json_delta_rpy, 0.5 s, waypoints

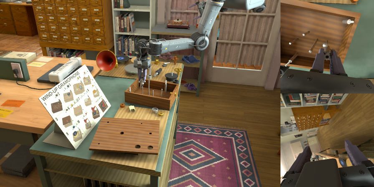R 505 -258 391, 88 -2 -47, -47 -7 -88, 94. L 307 594 138, 0 0 -100, 93 37 0, 20. Base. Camera -640 1614 798, 60 -63 -49, -73 -69 -1

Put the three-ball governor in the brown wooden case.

{"right": {"position": {"x": 0.0, "y": 0.1, "z": 0.0}}, "left": {"position": {"x": -0.1, "y": -0.2, "z": -14.7}, "rotation": {"roll": 0.0, "pitch": 0.0, "yaw": 2.8}, "grip": 0.00}, "base": {"forward": -0.1, "left": 0.3, "turn_left": 0.0}}
